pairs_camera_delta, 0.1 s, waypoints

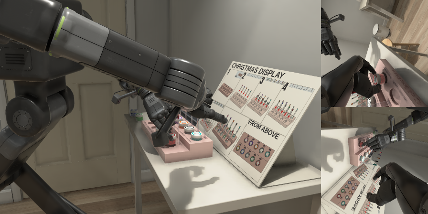R 127 22 640, 77 37 52, -46 -24 86, 25, tips 15 19 125, 15 74 126, 6 44 74, -10 41 66, -21 39 60. L 27 86 838, 53 80 28, -11 -26 96, 17, tips 14 -24 124, 15 -68 125, 6 -45 63, -10 -43 56, -22 -42 51. Base. Camera 367, 0 -96 -26

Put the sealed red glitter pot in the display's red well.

R: position x=+0 y=+0 z=+0 rotation rx=-0.1 ry=+0.0 rz=+0.0 grip=-1 thumb thumb_x=+0 thumb_y=+0 thumb_z=+0 middle middle_x=+0 middle_y=+0 middle_z=-1 ring ring_x=+0 ring_y=+0 ring_z=+0 little little_x=+1 little_y=+0 little_z=-2 | L: position x=+0 y=+6 z=+2 rotation rx=+0.1 ry=+0.0 rz=-0.1 grip=-15 thumb thumb_x=+2 thumb_y=-13 thumb_z=-3 index index_x=+2 index_y=+12 index_z=-3 middle middle_x=+0 middle_y=+1 middle_z=+0 ring ring_x=+1 ring_y=+1 ring_z=+1 little little_x=+0 little_y=+0 little_z=+0 | base forward=+0 left=+0 turn_left=+0.0
